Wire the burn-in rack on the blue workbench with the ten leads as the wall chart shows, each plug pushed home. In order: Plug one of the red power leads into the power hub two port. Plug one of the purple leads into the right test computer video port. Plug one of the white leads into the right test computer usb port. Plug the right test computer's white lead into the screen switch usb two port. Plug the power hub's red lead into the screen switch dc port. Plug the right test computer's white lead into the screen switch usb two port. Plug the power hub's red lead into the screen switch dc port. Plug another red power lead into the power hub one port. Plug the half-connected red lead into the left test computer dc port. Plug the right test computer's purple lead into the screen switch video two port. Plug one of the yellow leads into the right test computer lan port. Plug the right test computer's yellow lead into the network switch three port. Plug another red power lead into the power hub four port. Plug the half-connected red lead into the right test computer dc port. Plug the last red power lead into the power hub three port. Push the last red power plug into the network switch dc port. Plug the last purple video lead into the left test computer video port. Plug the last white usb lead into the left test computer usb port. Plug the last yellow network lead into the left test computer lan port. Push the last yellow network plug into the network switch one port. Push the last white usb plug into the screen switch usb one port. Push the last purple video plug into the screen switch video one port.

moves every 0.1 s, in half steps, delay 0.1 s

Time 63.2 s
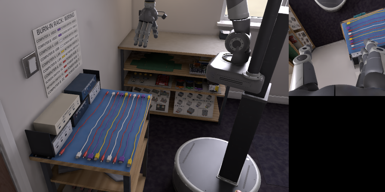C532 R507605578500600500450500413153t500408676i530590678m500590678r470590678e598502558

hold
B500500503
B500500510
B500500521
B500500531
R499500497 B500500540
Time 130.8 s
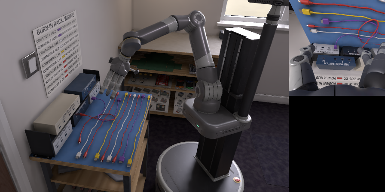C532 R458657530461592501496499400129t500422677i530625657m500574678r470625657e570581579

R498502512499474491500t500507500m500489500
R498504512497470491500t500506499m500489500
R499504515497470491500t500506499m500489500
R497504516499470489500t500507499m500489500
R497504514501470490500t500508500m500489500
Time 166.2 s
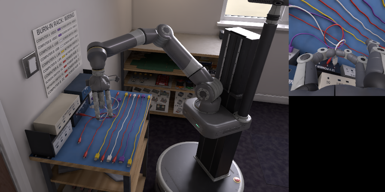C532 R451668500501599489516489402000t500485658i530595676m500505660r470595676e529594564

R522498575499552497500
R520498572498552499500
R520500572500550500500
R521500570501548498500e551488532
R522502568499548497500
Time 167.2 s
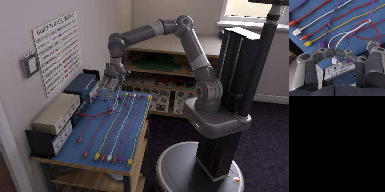C532 R461669536491599490434487426000t500485658i530595676m500505660r470595676e558586580

R519506563500544500500e542490508
R517504563500544500500e540488505
R520504561500544500500e537488504
R519506563502544501500e535488501
R517506563502544501500
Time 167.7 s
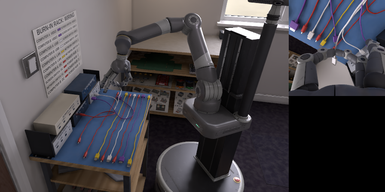C532 R466670554488599495409487461000t500485658i530595676m500505660r470595676e569583582

R517506563500544500500
R517504563500544500500
R517504563500544500500
R518510559500542500500
R517518556502540501500e516498501
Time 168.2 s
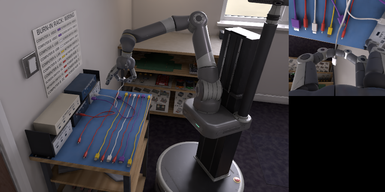C532 R471672571486599500401486502000t500485658i530595676m500505660r470595676e576580580

R511530542502530501500
R506546521500514500500
R501548498
R496536480
R496524469502500501500
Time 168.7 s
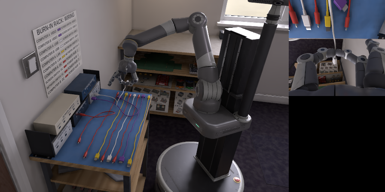C532 R473683575487599502402487516000t500485658i530595676m500505660r470595676e575583583

R494516462
R494512462
R494512466
R497512476e491506503
hold
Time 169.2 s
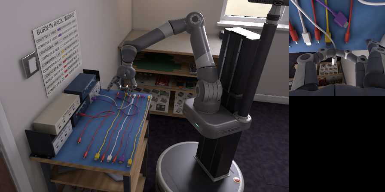C532 R471687566487599503402486516000t500485658i530595676m500505660r470595676e571582581

hold
hold
hold
hold
R499500496
R499500491
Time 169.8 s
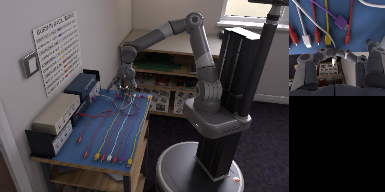C532 R471687565486599503402486516000t500485658i530595676m500505660r470595676e571583582

R498500493
Rm500493496
Rt500503499i500501499m500496498r500501499
Ri500506497r500505497
Ri500507496m500497498r500507496
